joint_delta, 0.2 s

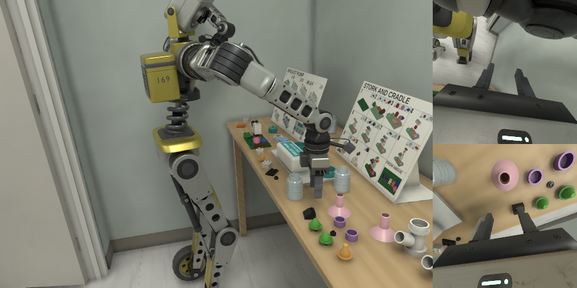R joints 43 100 -81 101 -89 53 25, 258 -532 73, 0 1 -100, -41 -91 -1, 52. L joints 159 27 -136 138 -25 87 -116, 157 204 352, -49 38 -78, 9 92 39, 46. Torso joints 455. Base. Camera -239 -1232 552, 27 89 -36, 94 -32 -9

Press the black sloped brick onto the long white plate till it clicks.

R482519465474534449439500 B500500500
